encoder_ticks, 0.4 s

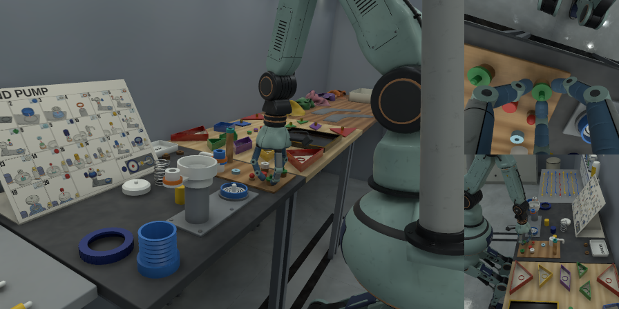R joints 15 18 138 10 14 -100, 279 -85 32, 0 0 -100, 24 97 0, 28, tips 0 -22 146, 20 11 146, -18 11 147. Torso joints 213. Base. Camera -79 701 376, 50 -81 -31, -84 -54 4
2219,2255,3623,2162,2206,906,28,0,-22,146,20,11,146,-18,11,147,213,0,0,2048

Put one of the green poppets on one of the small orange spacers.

2220,2237,3624,2152,2223,915,9,0,-18,145,14,8,145,-12,7,144,213,0,0,2048
